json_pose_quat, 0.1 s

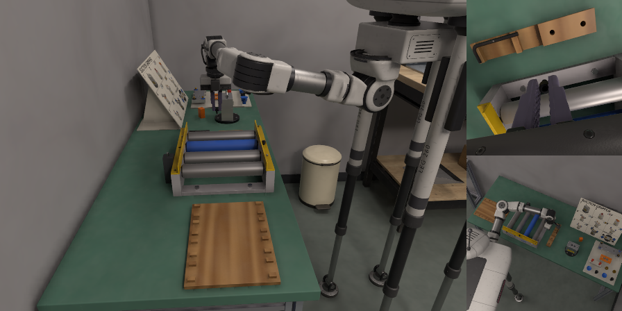R 616 -361 143, 0 0 -100, -97 24 0, 12. Base. Camera 846 779 553, -22 -86 -47, -97 25 -1
{"arm": {"position": [0.616, -0.361, 0.143], "rotation": [0.002, 0.616, -0.788, 0.001], "gripper": 0.012}, "base": [0.000, 0.000, 0.000]}

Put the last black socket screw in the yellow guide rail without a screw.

{"arm": {"position": [0.652, -0.324, 0.143], "rotation": [0.001, 0.741, -0.671, 0.002], "gripper": 0.000}}
